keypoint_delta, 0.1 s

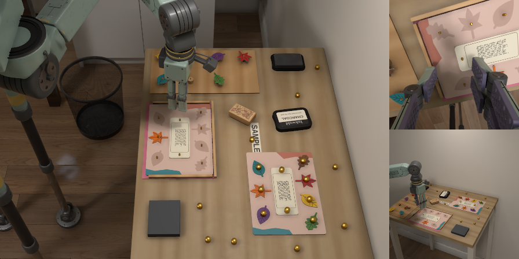R -31 937 833, -1 100 -1, -25 -1 -97, 45. Base. Camera 1016, 0 79 61, 100 0 0

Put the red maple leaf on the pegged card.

R543500552514499496490500505 B500500500
